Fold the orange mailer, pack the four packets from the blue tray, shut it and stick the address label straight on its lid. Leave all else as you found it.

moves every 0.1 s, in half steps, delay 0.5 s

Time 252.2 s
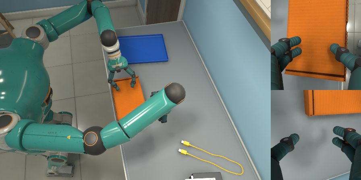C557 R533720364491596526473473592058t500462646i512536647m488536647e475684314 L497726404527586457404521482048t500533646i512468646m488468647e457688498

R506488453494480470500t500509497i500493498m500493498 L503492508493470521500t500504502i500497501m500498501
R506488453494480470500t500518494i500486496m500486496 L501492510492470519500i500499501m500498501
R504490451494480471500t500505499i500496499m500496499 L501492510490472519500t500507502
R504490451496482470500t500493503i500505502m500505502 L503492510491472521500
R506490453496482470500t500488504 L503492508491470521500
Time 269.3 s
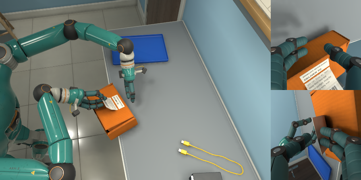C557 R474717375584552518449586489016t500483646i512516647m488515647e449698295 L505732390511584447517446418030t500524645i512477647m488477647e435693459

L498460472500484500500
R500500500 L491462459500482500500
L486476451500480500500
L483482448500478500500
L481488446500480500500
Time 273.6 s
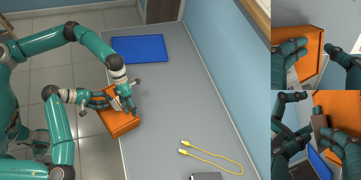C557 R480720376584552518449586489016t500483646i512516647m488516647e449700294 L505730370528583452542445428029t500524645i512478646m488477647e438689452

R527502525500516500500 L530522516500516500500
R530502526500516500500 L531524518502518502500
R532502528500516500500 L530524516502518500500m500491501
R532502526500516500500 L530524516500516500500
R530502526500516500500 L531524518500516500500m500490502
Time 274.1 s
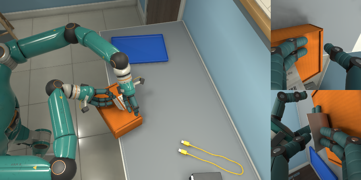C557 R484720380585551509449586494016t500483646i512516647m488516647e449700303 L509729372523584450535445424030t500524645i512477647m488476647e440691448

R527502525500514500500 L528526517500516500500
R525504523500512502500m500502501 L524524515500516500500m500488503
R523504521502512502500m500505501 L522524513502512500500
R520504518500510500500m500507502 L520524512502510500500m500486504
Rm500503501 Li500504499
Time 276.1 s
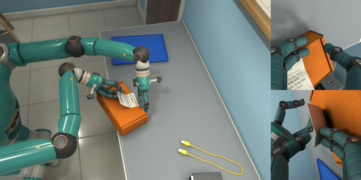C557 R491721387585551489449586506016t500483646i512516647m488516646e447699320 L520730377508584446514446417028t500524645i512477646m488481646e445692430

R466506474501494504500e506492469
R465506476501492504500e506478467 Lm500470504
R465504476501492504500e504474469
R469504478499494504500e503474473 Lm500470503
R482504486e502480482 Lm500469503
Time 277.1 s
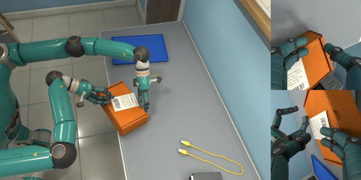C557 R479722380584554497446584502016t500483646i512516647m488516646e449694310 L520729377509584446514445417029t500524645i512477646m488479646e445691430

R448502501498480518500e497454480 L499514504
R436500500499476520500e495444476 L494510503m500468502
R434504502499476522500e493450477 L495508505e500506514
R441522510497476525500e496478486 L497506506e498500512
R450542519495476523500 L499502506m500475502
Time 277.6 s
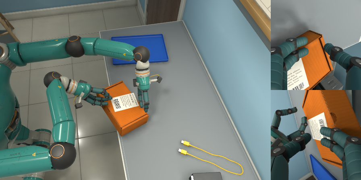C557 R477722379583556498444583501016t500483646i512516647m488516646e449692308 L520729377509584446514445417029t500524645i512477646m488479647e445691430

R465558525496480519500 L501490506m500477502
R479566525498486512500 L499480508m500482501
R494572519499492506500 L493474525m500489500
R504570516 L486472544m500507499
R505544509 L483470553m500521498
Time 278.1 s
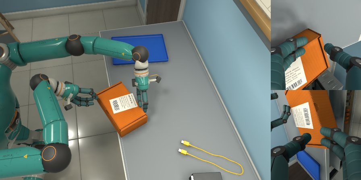C557 R460725381569571514430570486016t500483646i512516647m488516646e448684304 L519728376509584446514446417034t500524645i512477646m488469648e444690432

L484474550m500522497
L490484530m500516498
hold
hold
L500502500m500502500
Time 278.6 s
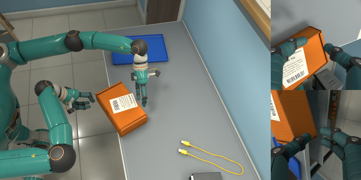C557 R457743387562576519427564478016t500483646i512516647m488516646e449694307 L517721383509584447514446417040t500524645i512477646m488456649e442687439

hold
hold
R498500500
hold
hold
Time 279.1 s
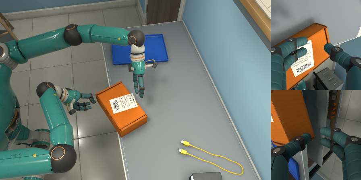C557 R457744387562576519427565478016t500483646i512516647m488516646e449694307 L515719388508584446514446417030t500524645i512477646m488476647e441686443

hold
R516500498 L501498520504492501500
R532500498 L501498540508484503500
R538500501 L502498548508480503500
R535500506 L502498548508480503500
R533500506 L502498548509480505500
R533500506 L502498546509480505500
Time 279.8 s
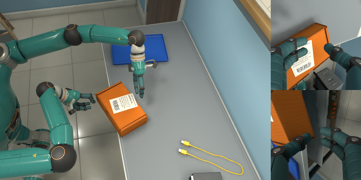C557 R457744387562576519427565478016t500483646i512516647m488516646e449694307 L515719389509584447514446417030t500524645i512477646m488477647e441686444

R533500506 L502498546511480505500
R533500508t500499500 L502498546511480505500
R533500508 L504498548508480503500
R531500508 L504498544508482503500
R529500506 L501500526506490503500
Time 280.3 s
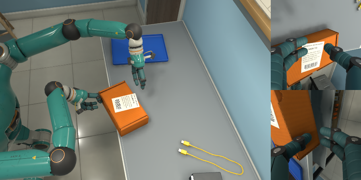C557 R466744388562577519427564478015t500484645i512516647m488516646e449694305 L516718402515589456532454417030t500524645i512477646m488477647e438684451

R529500504t500498500 L499500508
R527500505 L500500500500500500500
R523500505 L500500500
hold
Rt500499501
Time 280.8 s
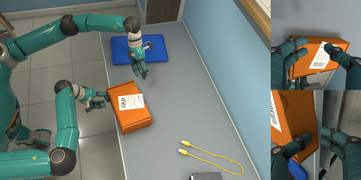C557 R475744390562577518427564478015t500484645i512516647m488516646e449694305 L516718415519593467548462421030t500524645i512477646m488477647e436681453

R500498500
hold
R502500500
Rt500500501
Rt500499500
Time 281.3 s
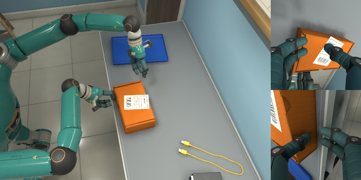C557 R481744391562576519427564478017t500482645i512516647m488516646e449695305 L516718415519593467548462421030t500524645i512477646m488477647e436681454

Rt500499500
R502502500t500499500
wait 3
L514506480509506491500
L527512460516512480500
L532512453519514475500
R500500500 L533512455519514475500
L533512455519514477500
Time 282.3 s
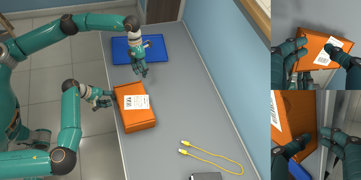C557 R481744390562576519427565478016t500483645i512516647m488516646e449695305 L516718415519593467548462421030t500524645i512477646m488477647e436681454

L532514453519516477500
L532514453519516475500
L529516458517514478500
L518524467510508485500
L507534477
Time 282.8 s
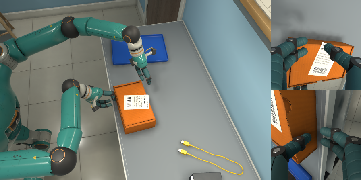C557 R481744390562576519427565478016t500483646i512516647m488516646e449695305 L524721405532592478532468411030t500524645i512477646m488477647e439682447

L504540483
L502536484
L501522490
L499508496
hold
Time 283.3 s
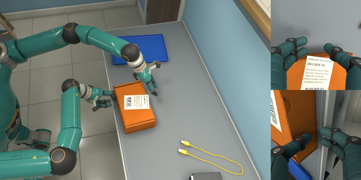C557 R481744390562576519427565478016t500483646i512516647m488516646e449695305 L531726394546588486516477404030t500524645i512477646m488477647e441684441

hold
Rt500499500 L496496501
L492492497
L492492497
L492498499
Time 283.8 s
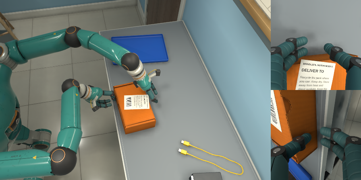C557 R481744391562576519427565478016t500483646i512516647m488516646e449695305 L531732391546587486516476404030t500524645i512477646m488477647e442687440

L490500499
L490500499
hold
hold
Lm500498500
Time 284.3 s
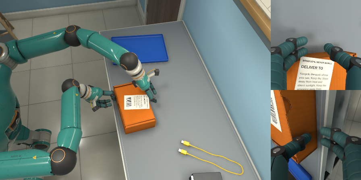C557 R481744390562576519427565478016t500483645i512516647m488516646e449695305 L530731391547587486516476404030t500524645i512477646m488477647e441686441

hold
R498500498
R485496496 L504492501500502500500m500497500
R474488489 L509480505498506500500m500497501
R471462478t500501500 L499468508492516499500
R475440465498498502500 L487462512488526498500m500500501
R489438459499492504500 L482460514485532496500m500501500
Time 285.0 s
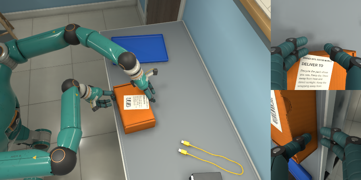C557 R481744390562576519427565478016t500483645i512516647m488516646e449695305 L528730391547587486516476404029t500524645i512477646m488479646e441685442

R504446455497486506500 L481464512485534496500
R518456453495478509500 L475476513486534498500
R526462452493474511500 L468490514486532498500
R530466452494472513500e495492464 L464498517485532496500e478514545
R529470456494474513500 L464502517485532496500
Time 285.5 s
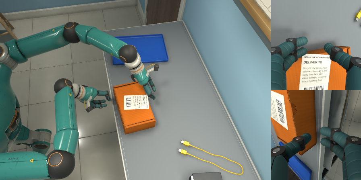C557 R475734384561577519427564477016t500483645i512516647m488516646e448688298 L527723393545586474501470405030t500524645i512477647m488476647e439685448

R517482472499484508500e487484463 L462502517486532498500
R507494489500494502500 L462504517486532498500
L462502517486532498500
L464502517486534498500
L464502517485534496500
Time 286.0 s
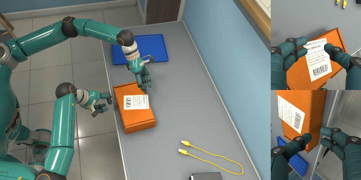C557 R480723372548584527428555458016t500483645i512516647m488516646e445685281 L519719396535579450471458414030t500524645i512477647m488477647e433689460

R500500500 L464502515485532496500
L462504515486532498500
L462504515486534498500
L464504515486532498500
L465504513488530498500
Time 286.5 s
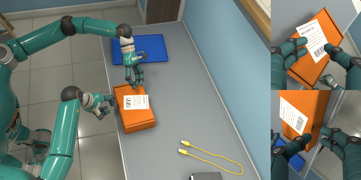C557 R482722369544585529429553454016t500483645i512516647m488516646e444683279 L508719400518570431446449433030t500524645i512477647m488477647e429696467

L479502509494520499500
hold
hold
L500502500500500500500
hold
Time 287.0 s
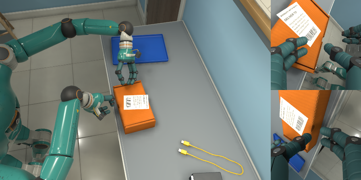C557 R482722369544585529429553454016t500483645i512516647m488516646e445683279 L497720404498560420428443460030t500524645i512477647m488477647e428701469

L500500500 B501501499
B507505494
B519512484
B531520473
B539525466
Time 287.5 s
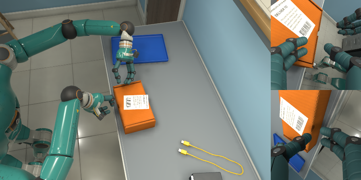C557 R482722369544585529429553454016t500483645i512516647m488516646e445683279 L495720404493558419426443466030t500524645i512477647m488477647e429701468

B542527464
B539525466
B531520472
B520513482
hold
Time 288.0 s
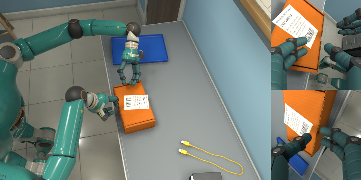C557 R491722367546585526426553458016t500483645i512516647m488516646e450683280 L507720401488558419424443470030t500524645i512477647m488477647e448701470

hold
hold
hold
hold
hold
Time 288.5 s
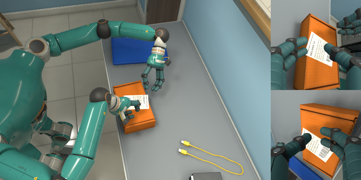C557 R509722363548585522422553466016t500483645i512516647m488516646e457683280 L528720396480558421421442478030t500524645i512477647m488477647e472701469

hold
hold
hold
R500514500 L498520501
R500528500 L496540499
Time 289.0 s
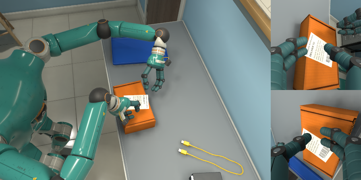C557 R508722363548585522422553466016t500483645i512516647m488516646e457683280 L527720396480558421421443478030t500524645i512477647m488477647e471701469

R500534500 L493550498
R500532500 L493548498
R500526500 L489538497
R500520500 L484526496
R500516500 L482512497
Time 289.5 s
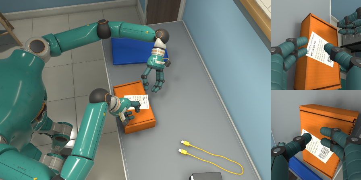C557 R508725363549585522422553466016t500483645i512516647m488516646e457684280 L526724396480558421421443478030t500524645i512477647m488477647e471704470

R500514500 L484500496
R500510500 L491492497
L498488499
Ri500503501 L500486500
Rm500502501 L500488500
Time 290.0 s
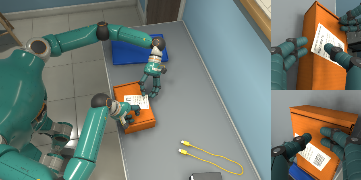C557 R508731363549585522422553466015t500483645i512515646m488516646e457688280 L523733395480558421421443478030t500524645i512477647m488477647e468708474

L502490499m500502499
Ri500504502m500503502 L502496499
Ri500505502 Lm500503499
hold
Ri500505502m500504502 L501500502498498501500
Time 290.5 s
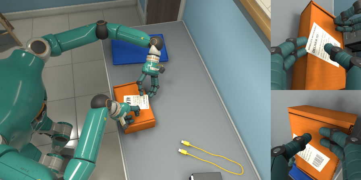C557 R507732363549585522422553466014t500483645i512514646m488514646e457688279 L521730394480558421421443478031t500524645i512477647m488475647e468707475

Ri500506502 L501498502495496506500m500503499
L501494502491494511500
L501492502487494512500
Ri500506502m500504502 L501494502487494512500m500504499
L500494500487492514500m500505499
Ri500507502m500505502 L500492500487492514500
